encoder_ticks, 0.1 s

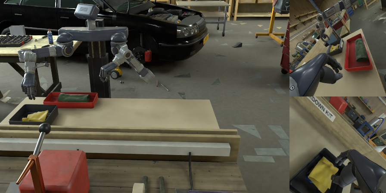R joints 48 93 -79 73 77 -69 22, 633 -276 1006, -3 -1 -100, 100 9 -3, 39, tips 15 20 124, 24 74 126, 6 74 126, -10 41 66, -21 40 59. L joints 59 55 -52 121 89 -91 -16, 381 130 1010, 8 -19 -98, -40 89 -20, 6, tips 16 -38 125, 25 -60 127, 7 -58 127, -10 -41 61, -22 -40 55. Torso joints 527. Base. Camera 2216 449 1744, -90 -2 -43, -2 100 -1
2590,3102,1154,2878,2919,1267,2293,39,15,20,124,24,74,126,6,74,126,-10,41,66,-21,40,59,2718,2676,1460,3425,3058,1016,1862,6,16,-38,125,25,-60,127,7,-58,127,-10,-41,61,-22,-40,55,527,0,0,2048

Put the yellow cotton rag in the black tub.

2613,3116,1173,2919,2927,1248,2303,85,15,-6,124,24,99,126,6,100,126,-10,41,65,-21,40,59,2714,2698,1476,3431,3071,1007,1886,92,16,12,123,26,-104,125,6,-101,127,-10,-42,63,-22,-40,57,527,0,0,2048
